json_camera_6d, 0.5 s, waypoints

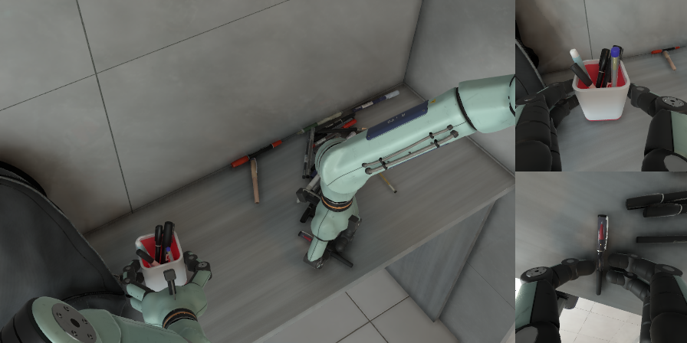R 151 170 1301, 1 65 76, 62 -60 51, 17, tips 0 -21 159, 15 19 160, -15 19 160. L -185 186 1196, -29 -39 87, 95 -25 21, 77, tips 0 51 177, 15 -48 178, -15 -48 178. Camera 1105, 0 -65 -76
{"right": {"position": [0.151, 0.170, 1.301], "rotation": [-0.787, -0.466, 0.404, 0.616, -0.600, 0.509], "gripper": 0.017, "thumb": [0.000, -0.021, 0.159], "index": [0.015, 0.019, 0.160], "middle": [-0.015, 0.019, 0.160]}, "left": {"position": [-0.185, 0.186, 1.196], "rotation": [-0.135, -0.885, -0.446, 0.946, -0.248, 0.206], "gripper": 0.077, "thumb": [0.000, 0.051, 0.177], "index": [0.015, -0.048, 0.178], "middle": [-0.015, -0.048, 0.178]}}

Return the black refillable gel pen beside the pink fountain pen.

{"right": {"position": [0.151, 0.171, 1.302], "rotation": [-0.788, -0.466, 0.403, 0.616, -0.601, 0.510], "gripper": 0.007, "thumb": [0.000, -0.015, 0.158], "index": [0.015, 0.014, 0.159], "middle": [-0.015, 0.014, 0.160]}, "left": {"position": [-0.185, 0.186, 1.196], "rotation": [-0.135, -0.885, -0.446, 0.947, -0.248, 0.206], "gripper": 0.062, "thumb": [0.000, 0.035, 0.175], "index": [0.015, -0.037, 0.177], "middle": [-0.015, -0.037, 0.177]}}
